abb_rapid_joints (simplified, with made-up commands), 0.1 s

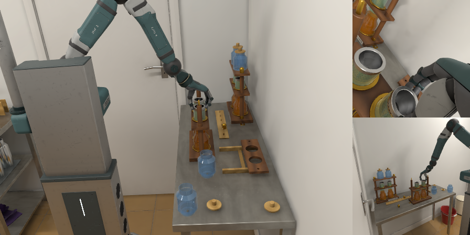R joints 73 34 124 -14 2, 222 -477 242, 2 1 -100, 27 -96 -1, 48, tips 15 14 125, 24 77 125, 6 77 125. Torso joints 781. Base. Camera -1138 -473 847, 90 7 -43, 4 -100 -9
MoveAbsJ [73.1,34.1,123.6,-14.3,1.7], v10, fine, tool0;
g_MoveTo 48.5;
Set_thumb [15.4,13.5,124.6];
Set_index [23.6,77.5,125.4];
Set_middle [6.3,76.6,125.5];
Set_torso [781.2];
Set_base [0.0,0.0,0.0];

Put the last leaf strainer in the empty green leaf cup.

MoveAbsJ [73.0,35.3,123.4,-15.4,1.8], v60, fine, tool0;
g_MoveTo 33.6;
Set_thumb [16.1,24.0,123.6];
Set_index [22.8,71.1,124.6];
Set_middle [6.3,71.9,124.5];
Set_base [0.2,0.0,0.0];
